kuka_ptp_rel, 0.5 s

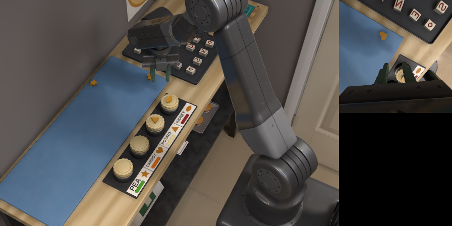R joints 18 43 85 0 51 39, 525 -216 89, 0 0 -100, -84 -55 0, 33. Torso joints 508. Base. Camera 13 663 1226, 29 -54 -79, -88 -48 0

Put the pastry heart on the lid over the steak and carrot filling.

PTP_REL {A1 1.92, A2 8.27, A3 -12.18, A4 -0.04, A5 4.10, A6 -38.57}
